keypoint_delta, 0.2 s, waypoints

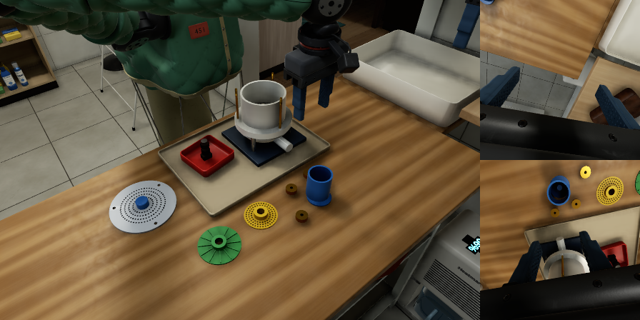R 119 399 564, 0 100 1, -81 1 -59, 55. L 408 282 615, 0 100 0, 75 0 67, 110. Camera 604, -3 69 73, 100 5 0

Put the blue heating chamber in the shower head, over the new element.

R520594462514500511486500487 L501502498
